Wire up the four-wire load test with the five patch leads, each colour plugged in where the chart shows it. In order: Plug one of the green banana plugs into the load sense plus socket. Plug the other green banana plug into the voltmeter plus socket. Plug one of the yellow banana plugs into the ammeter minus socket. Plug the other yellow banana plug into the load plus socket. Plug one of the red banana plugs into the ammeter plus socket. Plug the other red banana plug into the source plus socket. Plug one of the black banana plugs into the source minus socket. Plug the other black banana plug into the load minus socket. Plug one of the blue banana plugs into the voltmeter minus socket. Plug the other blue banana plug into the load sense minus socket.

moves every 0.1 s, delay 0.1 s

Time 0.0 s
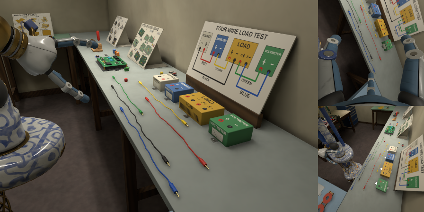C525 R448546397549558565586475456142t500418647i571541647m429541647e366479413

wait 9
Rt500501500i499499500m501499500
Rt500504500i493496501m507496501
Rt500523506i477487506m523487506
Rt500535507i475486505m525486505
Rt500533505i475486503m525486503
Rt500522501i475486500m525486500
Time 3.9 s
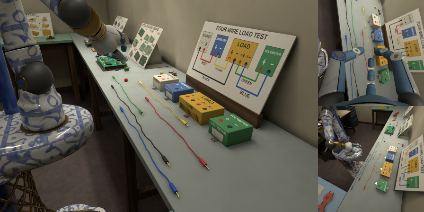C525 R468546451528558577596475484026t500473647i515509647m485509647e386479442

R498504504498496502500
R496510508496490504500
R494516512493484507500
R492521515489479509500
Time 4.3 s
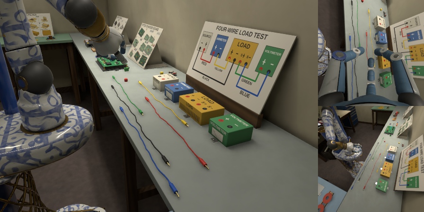C525 R467548453521561577597478491026t500473647i515509647m485509647e388479441

R490525517486474510500
R488528516483470511500
R489530515479465511500
R491531513476461510500
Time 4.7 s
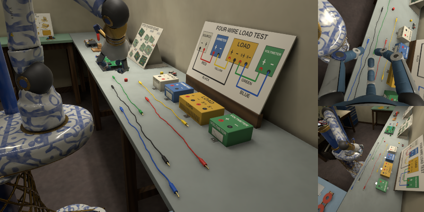C525 R461560460478577560593498537025t500474647i515509647m485509647e400478438

R496529512475459508500e544507516
R502527513473458505500e542510528
R508526517470454502500e540513540
R515523524471454498500e533516546
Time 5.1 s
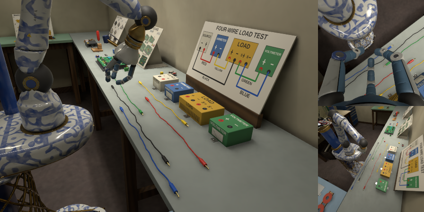C525 R459573463449586504555529578025t500474647i515509647m485509647e418481443

R519518529474456495500e524518549
R520515537476457492500e515520552
R519512546478459490500e506521553
R516510551481463489500e498521550
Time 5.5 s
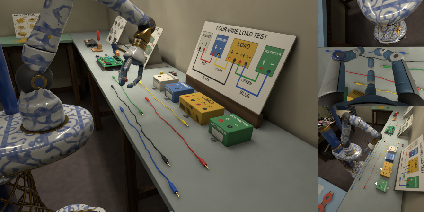C525 R469580475473579445505559581025t500474647i515509647m485509647e429489464

R511508551485467489500e492520545
R506507550488471489500e488518539
R501505544491476491500e487515531
R499503535494482493500
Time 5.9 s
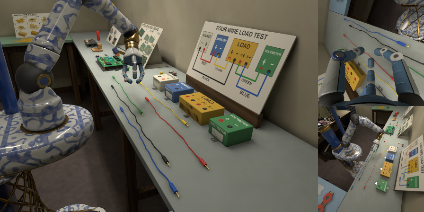C525 R474583497515565426481576563025t500474647i515509647m485509647e427498484

R498502524497488495500
R498501513499493497500
hold
hold
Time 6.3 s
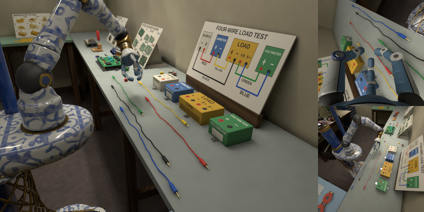C525 R474583506531560426477580556025t500474647i515509647m485509647e424501491

hold
hold
R500510500
R500521500
R501531500
